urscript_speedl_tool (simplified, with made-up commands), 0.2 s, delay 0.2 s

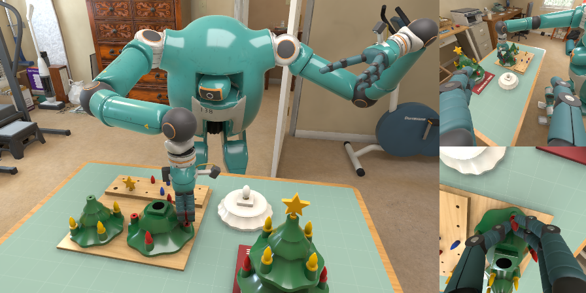R -77 477 536, 1 100 0, 13 0 -99, 2, tips 0 -10 146, 12 11 147, -12 8 147. L 313 189 729, -88 40 -26, -27 4 96, 126, tips 0 75 145, 12 -74 147, -12 -74 147. Base. Camera 553, 0 48 88, 100 -1 0

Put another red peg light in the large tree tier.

right: speedl(in_tool([-0.001, 0.001, 0.018, 0.00, 0.00, 0.00]), a=5)
right: rq_move(255)
right: set_thumb([0.000, 0.000, 0.000])
right: set_index([0.000, 0.000, 0.000])
right: set_middle([0.000, 0.000, 0.000])
left: speedl(in_tool([0.000, 0.000, 0.000, 0.00, 0.00, 0.00]), a=5)
left: rq_move(0)
left: set_thumb([0.000, 0.000, 0.000])
left: set_index([0.000, 0.000, 0.000])
left: set_middle([0.000, 0.000, 0.000])
set_base([0.000, 0.000, 0.00])
